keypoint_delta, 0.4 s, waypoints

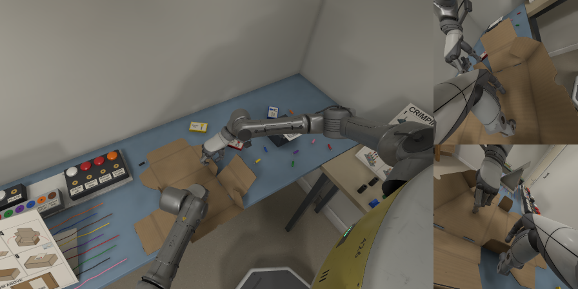R -5 877 584, -8 100 -3, -92 -8 -39, 14, tips 16 29 122, 18 72 124, 7 47 80, -11 43 71. L -54 908 399, -4 100 -4, -53 -5 -85, 43, tips 12 -10 131, 16 -91 132, 6 -47 80, -11 -44 71. Base. Camera 927, 1 79 61, 100 -2 0

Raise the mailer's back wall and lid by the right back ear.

R499501501490499495511500504t502509500i501492500m499500500r500500500 L503518501492496484498503496t500500499i500485500m500501500r500500501 B500500500
